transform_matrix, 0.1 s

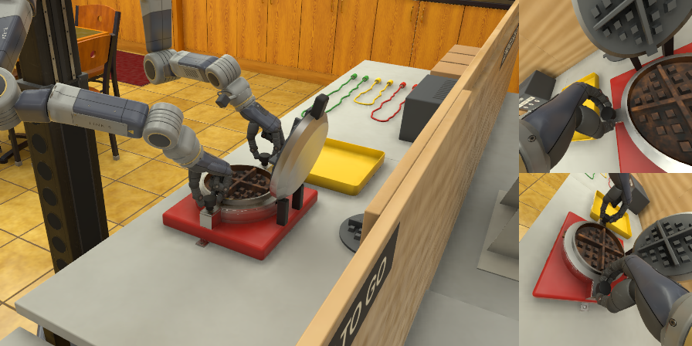R 493 -132 903, -1 -1 -100, 33 94 -1, 23, tips 16 27 124, 24 64 125, 6 67 125, -10 43 56, -22 42 51. L 494 124 904, 0 -1 -100, -96 -28 0, 24, tips 16 -29 124, 24 -68 126, 6 -68 126, -10 -43 56, -22 -42 51. Base. Camera 1046 -929 1484, -42 78 -47, 87 48 3
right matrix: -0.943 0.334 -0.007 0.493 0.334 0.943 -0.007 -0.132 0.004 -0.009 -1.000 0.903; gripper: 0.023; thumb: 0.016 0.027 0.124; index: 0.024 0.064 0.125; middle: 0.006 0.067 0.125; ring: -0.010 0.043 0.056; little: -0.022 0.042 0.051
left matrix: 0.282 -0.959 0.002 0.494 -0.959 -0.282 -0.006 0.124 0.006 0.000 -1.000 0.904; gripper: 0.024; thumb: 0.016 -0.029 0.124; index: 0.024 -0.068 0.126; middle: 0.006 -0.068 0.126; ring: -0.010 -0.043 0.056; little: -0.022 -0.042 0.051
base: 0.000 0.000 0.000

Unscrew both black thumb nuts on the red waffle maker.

right matrix: -0.995 -0.096 0.001 0.497 -0.096 0.995 -0.002 -0.133 -0.001 -0.002 -1.000 0.902; gripper: 0.008; thumb: 0.015 0.045 0.119; index: 0.022 0.055 0.122; middle: 0.006 0.060 0.122; ring: -0.011 0.042 0.056; little: -0.021 0.042 0.051
left matrix: 0.661 -0.750 -0.004 0.494 -0.750 -0.661 0.001 0.123 -0.004 0.002 -1.000 0.905; gripper: 0.009; thumb: 0.018 -0.045 0.119; index: 0.022 -0.057 0.123; middle: 0.005 -0.057 0.121; ring: -0.010 -0.042 0.056; little: -0.021 -0.041 0.051
